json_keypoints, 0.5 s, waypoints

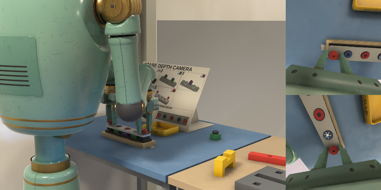R 353 -184 65, 0 -1 -100, 85 -53 0, 35. L 434 -5 65, -1 1 -100, -55 -83 0, 35. Base. Camera -1105 -790 496, 91 38 -18, 38 -92 -1
{"right": {"points": [352.6, -183.4, 185.1, 329.5, -169.5, 65.0, 375.9, -198.5, 65.2]}, "left": {"points": [435.2, -6.4, 185.3, 419.2, -28.1, 65.2, 449.5, 17.5, 65.4]}, "base": [0.0, 0.0, 0.000]}

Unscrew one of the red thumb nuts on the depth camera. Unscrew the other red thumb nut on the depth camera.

{"right": {"points": [352.8, -182.3, 184.4, 354.5, -156.3, 64.1, 350.7, -210.8, 64.7]}, "left": {"points": [435.0, -5.0, 185.6, 407.3, -1.4, 65.7, 461.5, -8.2, 65.4]}}
